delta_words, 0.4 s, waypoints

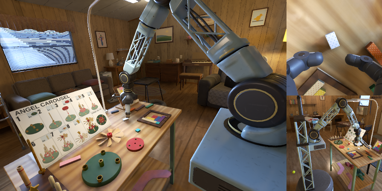R -142 433 835, -13 98 15, -11 -17 98, 41, tips 0 -33 158, 30 124 157, 0 31 161, -30 124 157. Base. Camera 493, -2 35 94, 100 7 0

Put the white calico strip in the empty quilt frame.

R left 26 down 21 near 1 tipnear 4 ccw 24 tipright 9 open 1t500500500i500500500m500500500r500500500 B500500500
